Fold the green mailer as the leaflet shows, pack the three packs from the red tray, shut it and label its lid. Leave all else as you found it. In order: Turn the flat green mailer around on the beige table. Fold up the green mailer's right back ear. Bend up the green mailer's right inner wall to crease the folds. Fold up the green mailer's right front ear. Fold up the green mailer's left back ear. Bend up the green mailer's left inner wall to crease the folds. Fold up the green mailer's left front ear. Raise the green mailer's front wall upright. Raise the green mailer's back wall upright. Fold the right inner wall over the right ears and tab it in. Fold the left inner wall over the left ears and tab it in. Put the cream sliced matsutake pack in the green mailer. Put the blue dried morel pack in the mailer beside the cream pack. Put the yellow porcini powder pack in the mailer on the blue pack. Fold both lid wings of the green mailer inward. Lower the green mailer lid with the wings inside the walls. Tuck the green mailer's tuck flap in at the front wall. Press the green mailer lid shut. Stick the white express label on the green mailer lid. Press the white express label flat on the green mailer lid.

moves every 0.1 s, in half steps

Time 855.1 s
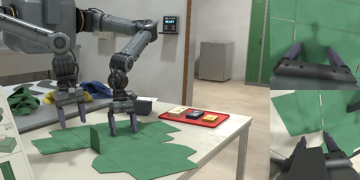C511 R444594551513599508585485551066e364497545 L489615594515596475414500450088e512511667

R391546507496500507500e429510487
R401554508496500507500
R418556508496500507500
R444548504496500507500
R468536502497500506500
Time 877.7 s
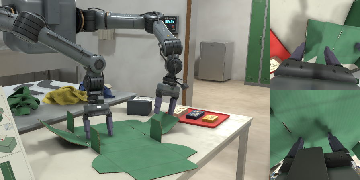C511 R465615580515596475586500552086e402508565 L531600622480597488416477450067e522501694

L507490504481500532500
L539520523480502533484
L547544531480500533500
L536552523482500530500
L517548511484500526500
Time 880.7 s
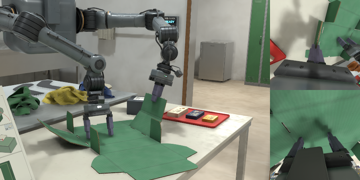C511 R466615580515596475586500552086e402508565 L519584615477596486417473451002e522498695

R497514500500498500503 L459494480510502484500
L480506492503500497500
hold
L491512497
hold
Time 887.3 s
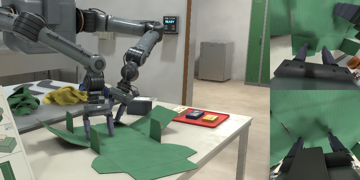C511 R466615580515596475585500552088e402508565 L474607623464591479422459454050e522512701

L530428523508500480500e505452513
Re501504501 L533438532505498472496e503452514
L526462542495496462500
L518486551486494456492
L511502552478494454500
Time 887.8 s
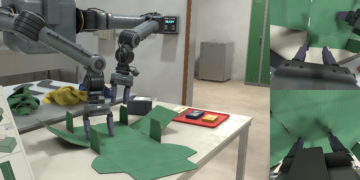C511 R466615580515596475585500552088e403508565 L482592633495597477414484451047e523502708

L507512551474494455500
L502512541478496465500
L501506525485498475500
L502502513493498487500
hold
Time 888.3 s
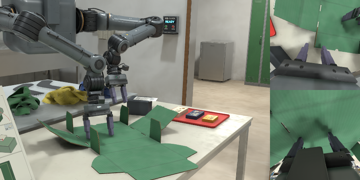C511 R466615580515596475585500552088e403508565 L483594642523589461414500450045e522507714

hold
hold
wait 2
L497502500
hold
hold
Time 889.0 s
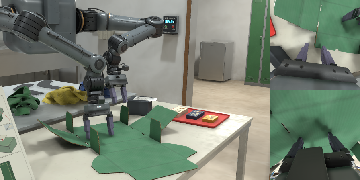C511 R466615580515596475585500552088e403508565 L483594642523589461414500449045e522507713

hold
R490514496 L493500499
R484514490 L484500493500498500500
R474514481500496500500 L473502485501496501500
R465514472500494500500 L461502480503494503500
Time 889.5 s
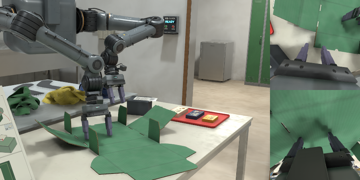C511 R464615578516596475584500554088e401507563 L479594640523590462415500447045e523507706

R464512471500496500500 L457502478504494501500e490490391
R464512474500496500500 L460500481503494500500e483478390
R470512479500496500500 L470500485501496501500e483476423
R480512486 L480502492501496501500e485480447
L490502499
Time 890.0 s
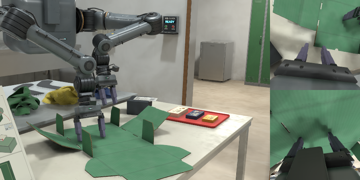C511 R458615573517595475583500556088e395506559 L471594636524590465417500444045e519503682

R493514499
hold
hold
L505514491490502493500
L512528481478502485490
L515536476476502485500
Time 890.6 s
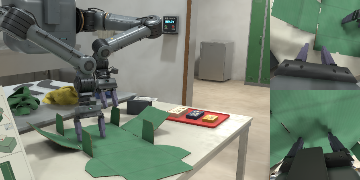C511 R458615573517595475583500556088e395506559 L473598633530585456417500445045e518507681

L518540473477502486488e509536539
L519536477483500489500
L512526481488500492460
L505512489494500497468
hold
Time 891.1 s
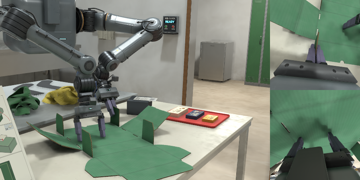C511 R458615573517595475583500556088e395506559 L477605628536577447417500444007e519510685

hold
L497500500
L498498496507500504500
L503494491516500510500
L505492489523500516500
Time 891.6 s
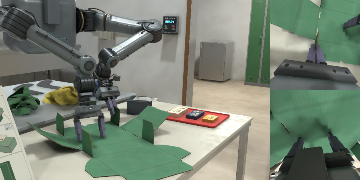C511 R458615573517595475583500556088e395506559 L478604627531583454417500445007e520512687

L510490484530500521500
L511490483533498523500
L512490481533498523500
R493516502501498501500 L512492481533498523500
L511494480533498523500
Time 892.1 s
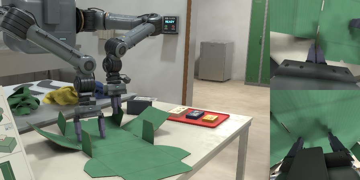C511 R458615573517595475583500556088e395506559 L481602623511598484416500445007e519504683

L512496479532498522500
L512498479533498520500e483488451
L512502479534498522500e476486441
L512504479533498523500e470482436
L511508480532498522500e463486429
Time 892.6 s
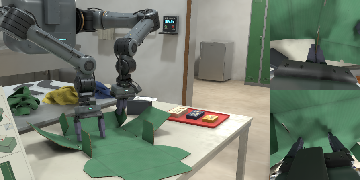C511 R458615573517595475583500556089e395506559 L484601618490599514417500445007e513499669

L511510480532500519500e453492419
R493514502 L508512483524500515500e457502432
L505510489516498510500e465502453
R493504502 L503510494509498505500
R493492502500500500495
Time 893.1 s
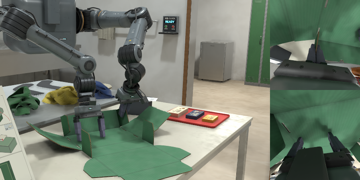C511 R458615573517595475583500556089e395506558 L486601614477591535417500445007e503498653

R494472503503508500500
R497454506507520498490
R496454510511540497500
R495462514517560497495
R495468520521572498500
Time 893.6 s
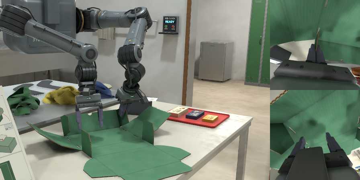C511 R457604576511598481597494521074e392503557 L486601614477591535417500445007e503498653

R495472520523578497496e499506499
R496472521523582497500e493494496
R496472521523582497495e493486496 Le501504501
R496470521523582497500e487492490
R496472524521580495492e483486489 Le501506501
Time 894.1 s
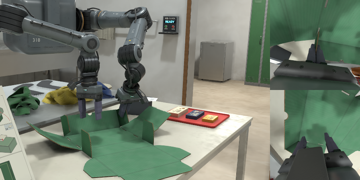C511 R456596582506600497583494445058e390502555 L486601614477591535417500445007e503498653

R496476533517570491500e480490486
R497482544510556484491e480502486
R493494562497536477500e493512496
R492502578484516473496e517510508
R492508586478504471500e540508525
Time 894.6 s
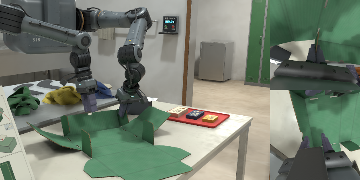C511 R454593598524597491555479420044e388502554 L486601614477591535417500445007e503499653

R493504582475500471500e563494541
R494504564478500476500e572478552
R495502543487500485500e558470547
R496502518494498494500e530480526
L497508500
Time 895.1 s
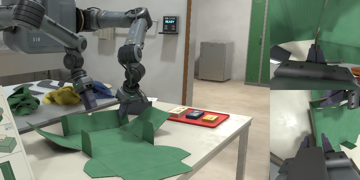C511 R454594611539589478551459424044e403497565 L486601614477591534417500445007e503499654

R499500499500500500500
hold
R499502501
R500504500
R507516490501502501500
R512532481503504503492
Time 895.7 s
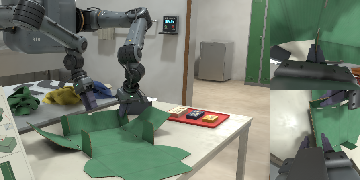C511 R454595610539590478551460424044e403498565 L486601614477591535417500445007e503499653

R514544477
R512550479501502501490
R510544484
R507534487
R501520493500498500465
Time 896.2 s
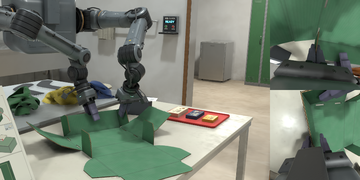C511 R458607605537591479550461422034e401506563 L486601614477591535417500445007e503499653

R500506497
hold
hold
hold
L497508503499500499522
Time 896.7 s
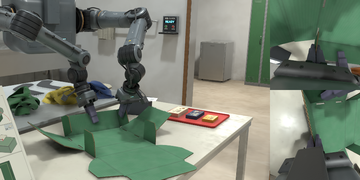C511 R458608605537590478551460424008e401507563 L486601614477591535417500445007e503499653

R500498500503504500500
hold
R499500501
hold
hold
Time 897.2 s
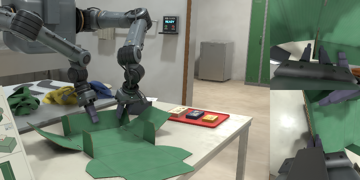C511 R458607605537590478550460423007e401507564 L486602614477591535417500445029e503499653

L500496500499500499518
L500482500
L501466499500498500514
R500500500507500501500 L504448496499490499500e505452513
R501500499511500505500e487492488 L505438491497480494508e506444517
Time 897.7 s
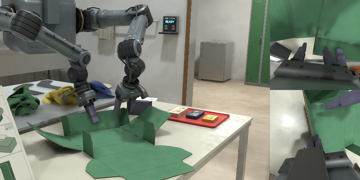C511 R458607605537591479551461423007e400507563 L486595614477592533419500442057e504493655

R504500496516502510500 L514450477496462490500
R506500494521502512500 L520472464493442485508
R504500493527502515500 L524490457491426480500
R504500493527500515500 L526498453490418476508
R504500493526500514500 L530502451490416476500
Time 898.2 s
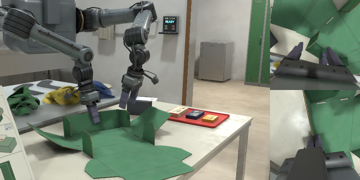C511 R459607603525597497554483418007e395506559 L492587604480597513464505407081e510491664

R504502493523502514500 L531502453488416478507
R503504494519502509500 L533502454490416476500e507508510
R501504499513500507500 L534502453490418476500
R500506500507500504500 L537504444485428478500
L542506438484444482500
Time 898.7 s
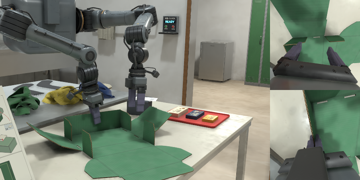C511 R460607602517598510555499416007e393507557 L501588590500600492539493408088e510495664

L549510431484466485500
L548514427484484488500
L538512440487496490500
L527508460490500493500
L515504481
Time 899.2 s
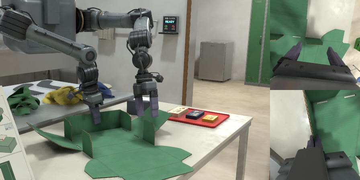C511 R460607602516598510555499416007e393507557 L512591574512598482553478418088e505500656

hold
hold
hold
L501524499
L504550496e490522488
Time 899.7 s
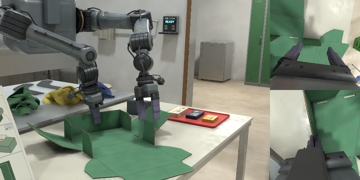C511 R460607602517598510555499416007e393507557 L514593572513597480553476418088e505501656

L503560497
L501556499
L500552500
L500542503
L497524506
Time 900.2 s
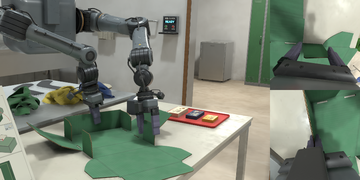C511 R460607602517598510555499416007e393507557 L514608572513597480553476418088e502509653

L493506510
L493500510
L495500511
L492494514
R499506501 L489486517
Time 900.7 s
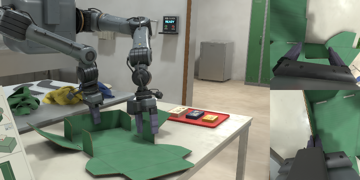C511 R460607602517598511555500417007e393507557 L512607574513597480553476418088e504509655

L488482519
L486478520
L485478522
L484478526503500500500
L481478529507500504500
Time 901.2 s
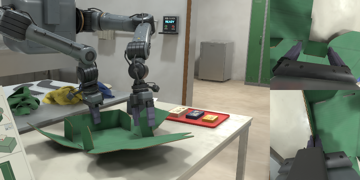C511 R460607602516598511556500417007e393507557 L509601579513597481553477418089e508505660

L478476532513500510500
L475478537517500511500
L473482540517500511500
Re503504503 L470486543517500511500e501482501
L469492547517502511500
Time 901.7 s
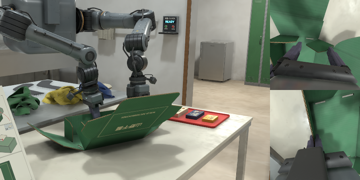C511 R460607602516598511556500417007e393507557 L503595589504600494554492416089e509500661

L470500549514502508500
L470508549512500508500
L473516543
L477522539
L481524532
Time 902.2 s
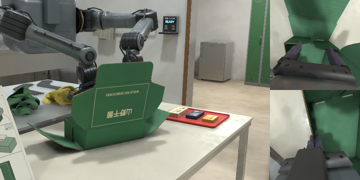C511 R460607602516598511556500417007e393507557 L497595598501600498554497416088e512500666

L486524526
L493520516
L497516509
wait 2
R500506497500504500523 L497516509506500503493
R500502497500504500526
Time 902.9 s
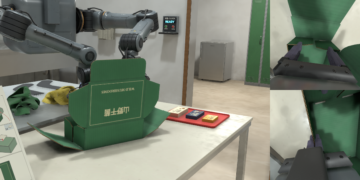C511 R460607602516598512556500417007e392507557 L495596600501600498554498416087e512500667

R500488497 L496516510
R496466496497502500522e496472496
R484440493497496503500e490452490
R470426488497494503492e474444484
R441436472495496509500
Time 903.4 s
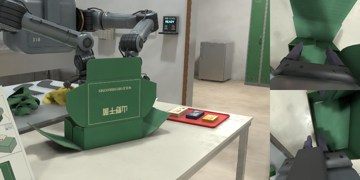C511 R455593599515598509558499418025e389498555 L495597601500600500554500416080e512501667

R416454455493498513495
R398470447492500514500
R391480443490502516495e431468473
R397486443496514513500e420476474
R407490441506530508496e397492471
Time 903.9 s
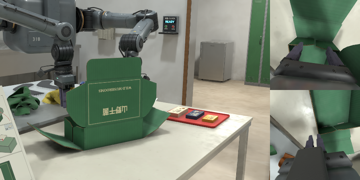C511 R428586584503600504551502414011e370489547 L495597601500600500554500416080e512500667

R418494444516550504500
R429498446525568499500
R438502446531576496500
R441504446532580495495
R444502446532582495500e365524520
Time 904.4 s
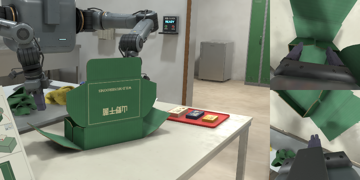C511 R409585568516596525487527405002e332496543 L495597601500600500554500416080e512501667

R444502443532582495495
R446502440532580495500
R451506439531576494500
R469518434529562489500
R487532427529544484500
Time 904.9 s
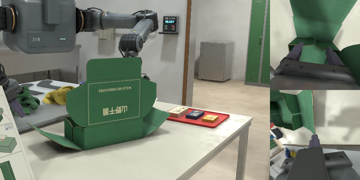C511 R398587553540586532437552442000e303502553 L495597601500600500554500416080e512501667

R508544422525524480500
R521552426519508477500
R523544444514502480500
R516530463507500487500
R508514483503500494500
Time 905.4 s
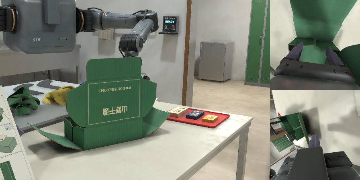C511 R402598535558570541443571459000e310509550 L495597601500600500554500416080e512501667

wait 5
R499502501
R500502503
hold
hold
hold
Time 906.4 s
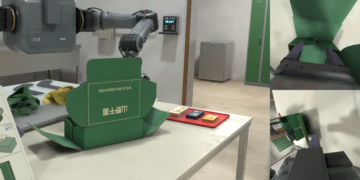C511 R402599535558570541443571459000e310509550 L495597601500600500554500416080e512501667

R514516514504500496500e511502497
R530530529507500490500
R542526537508500488500
R545510537507500490500
R542482532504500493500
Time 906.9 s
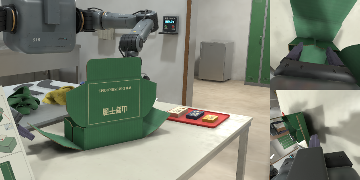C511 R411603542563563545448577463000e314513549 L495597601500600500554500416080e512501667

R536460526503500497523
R532456522503502497500
R529462522503500494540
R526472522505500491540
R527482521507500490540
